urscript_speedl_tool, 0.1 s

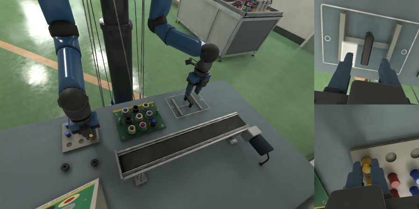R -215 573 287, 0 100 0, -92 0 -39, 17. L 244 503 523, 0 100 1, -92 1 -39, 46. Base. Camera 614, 9 76 64, 99 -12 0

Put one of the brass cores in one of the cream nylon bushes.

speedl(in_tool([0.018, -0.081, -0.109, 0.00, 0.00, 0.00]), a=5) # right
rq_move(255) # right
speedl(in_tool([0.000, 0.000, 0.000, 0.00, 0.00, 0.00]), a=5) # left
rq_move(129) # left
set_base([0.000, 0.000, 0.00])
